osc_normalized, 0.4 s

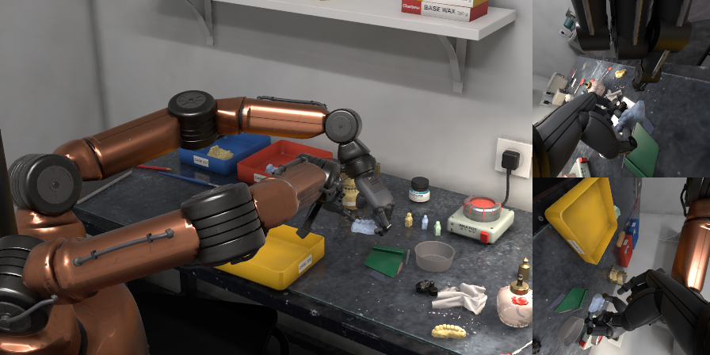R 579 124 169, 67 22 -71, -30 95 1, 23, tips 13 15 104, 12 64 106, 5 36 62, -8 34 55. L 647 160 100, -1 9 -100, -52 85 8, 11, tips 14 -23 91, 15 -54 92, 6 -38 52, -9 -36 47. Camera 254 -1210 881, 12 90 -42, 99 -14 -2

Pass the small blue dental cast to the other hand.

[0.009, 0.021, -0.008, -0.009, -0.001, 0.015, 0.42, 0.000, 0.000, 0.000, 0.000, 0.000, 0.000, 0.000, 0.000, 0.000, 0.000, 0.000, 0.000, -0.032, 0.010, -0.001, 0.000, 0.000, 0.000, 1.00, 0.000, 0.000, 0.000, 0.000, 0.000, 0.000, 0.000, 0.000, 0.000, 0.000, 0.000, 0.000]
